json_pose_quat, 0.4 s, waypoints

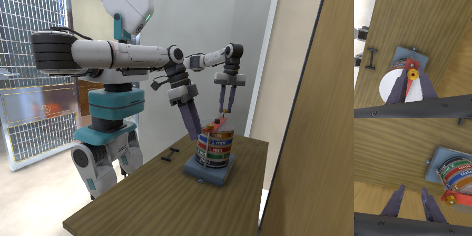R 519 -190 999, 40 4 -91, 1 100 5, 44. L 569 101 1026, 0 0 -100, 93 38 0, 28. Base. Camera 657 -741 1224, -34 89 -30, 92 38 7
{"right": {"position": [0.519, -0.190, 0.999], "rotation": [0.206, 0.010, 0.978, 0.023], "gripper": 0.044}, "left": {"position": [0.569, 0.101, 1.026], "rotation": [0.001, 0.557, 0.831, 0.002], "gripper": 0.028}, "base": [0.000, 0.000, 0.000]}

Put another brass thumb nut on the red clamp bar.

{"left": {"position": [0.565, 0.109, 1.025], "rotation": [-0.002, 0.557, 0.830, -0.002], "gripper": 0.000}}
